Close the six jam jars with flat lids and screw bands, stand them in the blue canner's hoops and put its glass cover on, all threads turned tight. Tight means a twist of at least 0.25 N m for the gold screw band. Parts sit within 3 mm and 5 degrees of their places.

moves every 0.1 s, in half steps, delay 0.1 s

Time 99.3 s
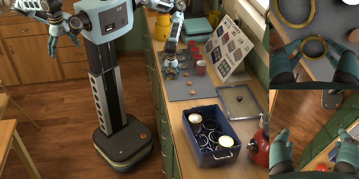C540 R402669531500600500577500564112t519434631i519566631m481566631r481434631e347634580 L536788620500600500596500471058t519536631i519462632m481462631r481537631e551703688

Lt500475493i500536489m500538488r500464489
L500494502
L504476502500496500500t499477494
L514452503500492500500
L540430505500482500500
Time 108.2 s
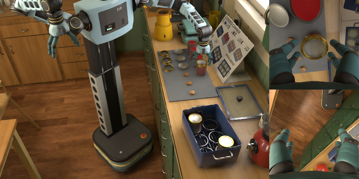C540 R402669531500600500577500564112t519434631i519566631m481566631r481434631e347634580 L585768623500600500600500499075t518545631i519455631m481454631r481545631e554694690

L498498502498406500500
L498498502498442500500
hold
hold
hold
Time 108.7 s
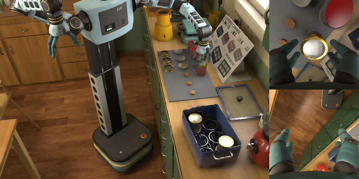C540 R402669531500600500577500564112t519434631i519566631m481566631r481434631e347634580 L585768623500600500581500559075t518545631i519455631m481454631r481545631e554695691

L498500500
hold
Lt500488500i500511500m500512500r500489500
hold
Lt500489500i500511500m500512500r500489500
Lt500499500i500502500m500502500r500498500
Lt500490498i500515498m500515498r500485498
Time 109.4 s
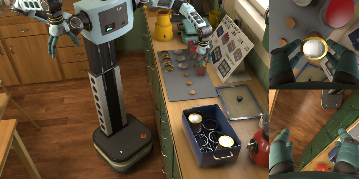C540 R402669531500600500577500564112t519434631i519566631m481566631r481434631e347634580 L585768623500600500581500559059t519537631i519462631m481462631r481537631e554695691

Lt500481496i500529493m500529493r500472493
Lt500475494i500536489m500537489r500464489
Lt500477494
L498498502500522500500
L498500502500560500500r500467490
L498502502500596500500
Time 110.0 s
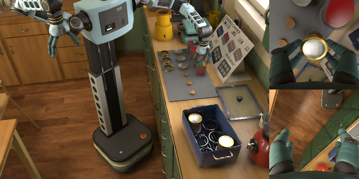C540 R402669531500600500577500564112t519434631i519566631m481566631r481434631e347634580 L585769623500600499582500557055t519535631i519464631m481464631r481535631e554695691

L498504502500618500500e504494494
L498508502500624500500
L498510502500626498500
L498512502500626498500
L500514502500626498500
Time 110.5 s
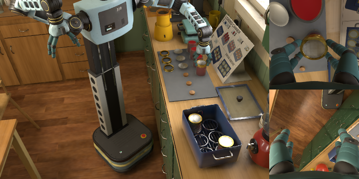C540 R402669531500600500577500564112t519434631i519566631m481566631r481434631e347634580 L585769623499600499598500481055t519535630i519464631m481464631r481535631e554694690

L500514502502626500500
L500516502502626500500
L500516504500628500500
L500516504500628500500
L500516504500626500500
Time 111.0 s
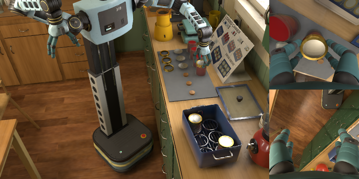C540 R402669531500600500577500564112t519434631i519566631m481566631r481434631e347634580 L585769623499600500544500410055t519535630i519464631m481464631r481535631e555694689

L500516504500626500500
L500514504500604500500
L500514504500566500500
hold
hold
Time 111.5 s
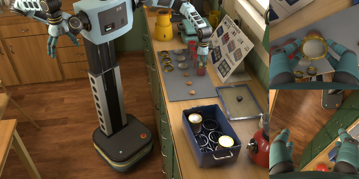C540 R402670531500600500577500564112t519434631i519566631m481566631r481434631e347634580 L585769623500600501463501407055t519535630i519464631m481464631r481535631e555693689

hold
hold
L500518504500514502500
L500522504500544502500
L500526504500572500500
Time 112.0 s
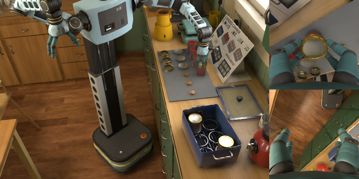C540 R402669531500600500577500564112t519434631i519566631m481566631r481434631e347634580 L585770623500600501457500410054t519535630i519464631m481464631r481535631e555693689

L500526504500586500500
L500528504500592502500
L502528502500592502500
L502528502500592502500
L502528502500592502500
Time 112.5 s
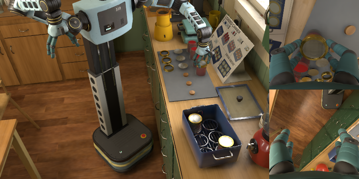C540 R401670531500600500577500564112t519434631i519566631m481566631r481434631e347634580 L585770623501600501412501452054t519535630i519464631m481464631r481535631e555693689

L502530504500594502500
L502530502500594502500
L502530502502594502500
L502530502502594502500
L502530504502584502500
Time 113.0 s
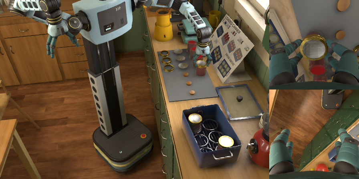C540 R401669531500600500577500564112t519434631i519566631m481566631r481434631e347634580 L585770623501600500401501517054t520535630i519464631m481464631r481535631e555693689

L502530504502564504500
L500530504502548504500
L500530504502538502500
L506504501500490500500
hold
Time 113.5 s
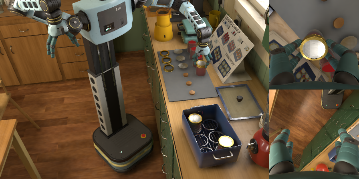C540 R401669531500600500577500564112t519434631i519566631m481566631r481434631e347634580 L585770623501600500416501554054t520535630i519464631m481464631r481535631e555692689

hold
hold
hold
L502478502500486498500
L502452502503468494500
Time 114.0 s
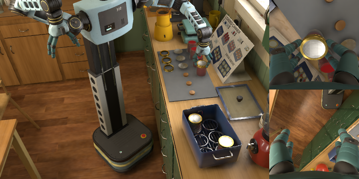C540 R402669531500600500577500564112t519434631i519566631m481566631r481434631e347634580 L586770623501600500410501544054t520535630i519464631m481464631r481535631e555692689

L502428500505438488500
L498420502507412485500
L492420499511394483500
L494422499514386481500
L496428496517384483500
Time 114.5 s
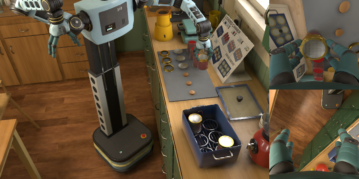C540 R402669531500600500577500564112t519434631i519566631m481566631r481434631e347634580 L586756623508599507401509493054t520535630i519464631m481464631r481535631e556689690

L498432496519386488500
L500432496521390492500
L500434498520400496500
L500438500518420498500
L498448500514442499500e507490462
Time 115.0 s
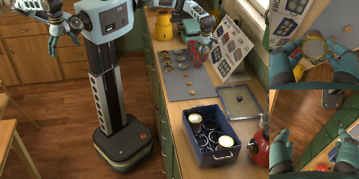C540 R403669531500600500577500564112t519434631i519566631m481566631r481434631e347634580 L586742622502597526435521427054t520535630i519464631m481464631r481535631e558690681

L496464502508466499500e506488476
Le503492490
hold
hold
L498496500502500500500
hold
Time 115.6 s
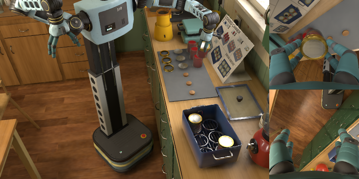C540 R402669531500600500577500564112t519434631i519566631m481566631r481434631e347634580 L586737623496595530452525416054t520535630i519464631m481464631r481535631e559688677

hold
hold
hold
L498498502
B505496500
B515490500
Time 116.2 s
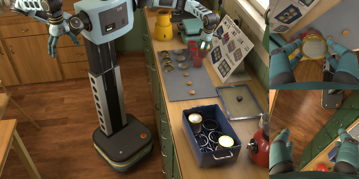C540 R402669531500600500577500564112t519434631i519566631m481566631r481434631e347634580 L586737622496595531452525416054t520535630i519464631m481464631r481535631e559689675

B526483499
B535477499
B543471499
B549466499
B554463498
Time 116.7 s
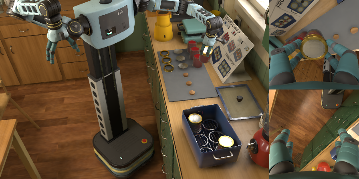C540 R404669515500600500577500564112t519434631i519566631m481566631r481434631e349634563 L588737606496595531451525416054t520535630i519464631m481464631r481535631e561689659

B556462498
B555463499
B552465499
B548468499
B542472499
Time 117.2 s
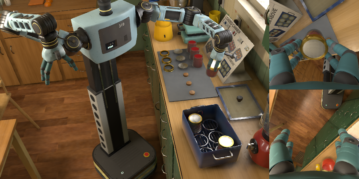C540 R407670480500600500577500563112t519434631i519566631m481566631r481434631e351634530 L591737570496595531451526417054t520535630i519464631m481464631r481535631e564689625

B533477499
B524484499
B513491499
hold
hold
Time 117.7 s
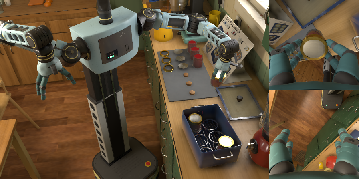C540 R408670460500600501578500563112t519434631i519566631m481566631r481434631e352634512 L592737550497595531451526417054t520535630i519464631m481464631r481535631e566688606

hold
hold
hold
hold
hold
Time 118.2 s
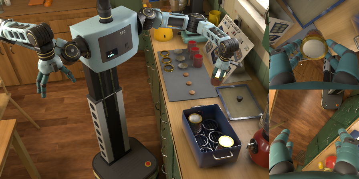C540 R408669462500600500578500563112t519434631i519566631m481566631r481434631e353634512 L593737552496595531451525417054t520535630i519464631m481464631r481535631e566689605

hold
hold
hold
hold
hold
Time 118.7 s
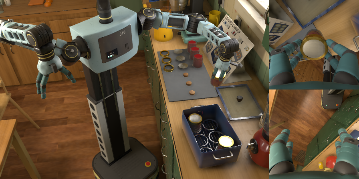C540 R408669462500600500578500563112t519434631i519566631m481566631r481434631e353634512 L593737552497595531451525417054t520535630i519464631m481464631r481535631e566688605

hold
hold
hold
L494494500500498500500
L488494475498492500500e501496480
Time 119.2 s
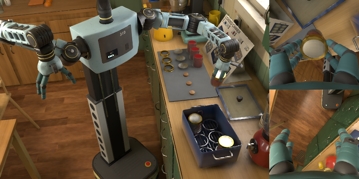C540 R408669462500600500578500563112t519434631i519566631m481566631r481434631e353634512 L593737551497595531451525417054t520535630i519464631m481464631r481535631e566689605

L478492444494482498500e505486460
L465488405488466495500e505486438
L455484378483450491500e499496426
L446482362479438486500e494504415
L442484357479432484500e489504411
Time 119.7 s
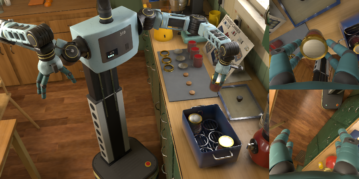C540 R408669462500600500578500563112t519434631i519566631m481566631r481434631e353634512 L588736538494597525466521408054t520535630i519464631m481464631r481535631e567687597

L444488359481434485500e481508408
L447496370483440485500e477506410
L460504397487456487500
L471512428491472491500
L483512463494486496500
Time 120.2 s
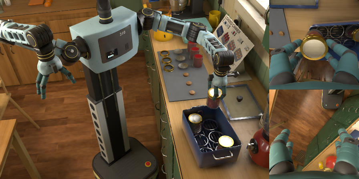C540 R408669462500600500578500563112t519434631i519566631m481566631r481434631e353634512 L578735509497599510511511401054t520535630i519464631m481464631r481535631e563688578

hold
hold
hold
hold
hold
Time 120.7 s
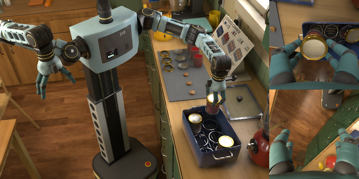C540 R408669462500600500578500563112t519434631i519566631m481566631r481434631e353634512 L576737504498600508518508402054t520535630i519464631m481464631r481535631e562689575

L498520500
L498548500
L498578500
L500592500
L500594502
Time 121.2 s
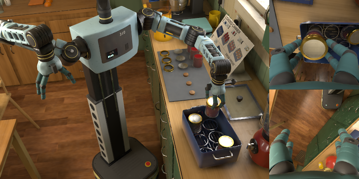C540 R408669462500600500578500563112t519434631i519566631m481566631r481434631e353634512 L576744503498600508517508402054t520535630i519464631m481464631r481535631e561692574

L498588504
L498568504
L500550504
L500534504
L498528504
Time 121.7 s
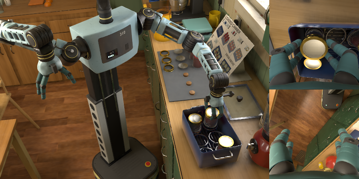C540 R408669462500600500578500563112t519434631i519566631m481566631r481434631e353634512 L576762503498600508518508402054t520535630i519464631m481464631r481535631e558698573

L498526502
L498524502
L498516502
hold
hold
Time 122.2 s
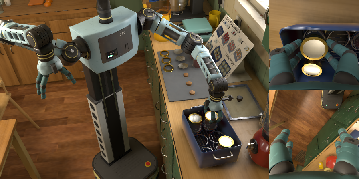C540 R408669462500600500578500563112t519434631i519566631m481566631r481434631e353634512 L576768503498600508518508402054t520535630i519464631m481464631r481535631e557700572

hold
hold
L500496502
hold
hold
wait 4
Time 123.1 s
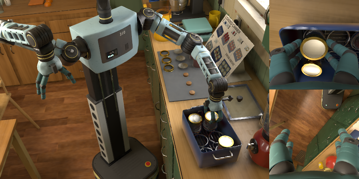C540 R408669462500600500578500563112t519434631i519566631m481566631r481434631e353634512 L576768503498600508518508402054t520535630i519464631m481464631r481535631e557700572

hold
Lt499479496i499533491m499533491r499468491
L500500504t500490498i500516497m500516497r500484497
L500502504504500500500t500501500i500499500m500499500r500501500
L499502508508500501500t500502500i500498500m500498500r500502500
L499498508514500501500t500502500i500498500m500498500r500502500
L501496510516500501500
L501494510516500501500t500501500r500501500
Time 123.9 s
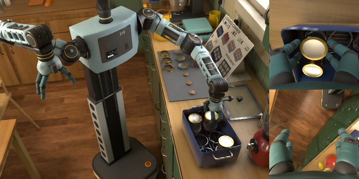C540 R407669462500600500578500563112t519434631i519566631m481566631r481434631e353634512 L576768504498599514518514403060t520538630i519461631m481461631r481538631e555700569

hold
L500490506
L500468504
L499442510500502500500
L491428541496504500500r500499500
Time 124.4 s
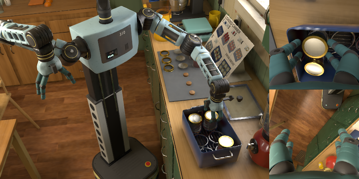C540 R407669462500600500578500563112t519434631i519566631m481566631r481434631e353634512 L576764505498598518517518403061t520538630i519461631m481461631r481539631e556698568

L484432581490508501500
L473450622484510501500t499500501
L469468646480514501500r500500501
L467484652480514501500
L467496642482514501500
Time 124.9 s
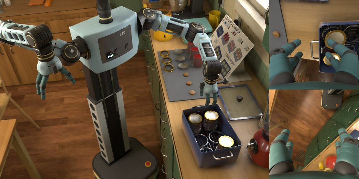C540 R408669462500600500578500563112t519434631i519566631m481566631r481434631e353634512 L572754524500600508511508401061t519538631i519461631m481461631r481538631e564695592

L472510610488510501500
L478518577494506502500r500500499
L489516541
hold
hold
